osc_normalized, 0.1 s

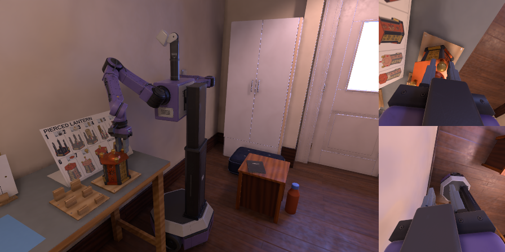R 269 -499 172, 0 0 -100, -97 -26 0, 36. L 101 547 143, 0 0 -100, -100 -1 0, 29. Base. Camera -535 1332 607, 32 -89 -33, -94 -34 1

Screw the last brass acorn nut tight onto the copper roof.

[0.000, 0.000, 0.000, 0.000, 0.000, 0.000, 0.24, 0.000, 0.000, 0.000, 0.000, 0.000, -0.320, 0.99, 0.000, 0.000, 0.000]
